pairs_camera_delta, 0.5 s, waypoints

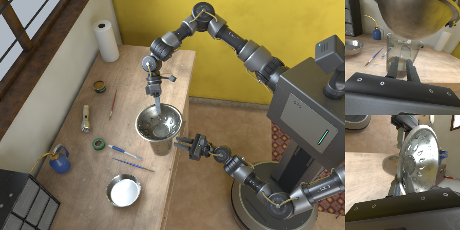R -62 -22 1302, 13 98 17, 1 17 -99, 12. L 24 122 1312, -93 -22 30, 36 -76 54, 22. Camera 2104, -6 -60 -80

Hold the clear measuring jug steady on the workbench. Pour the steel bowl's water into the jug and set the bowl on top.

R: position x=+0 y=+5 z=+8 rotation rx=-0.2 ry=+0.0 rz=+0.6 grip=-12 | L: position x=+0 y=+0 z=+0 rotation rx=+0.0 ry=-0.1 rz=+0.1 grip=-22
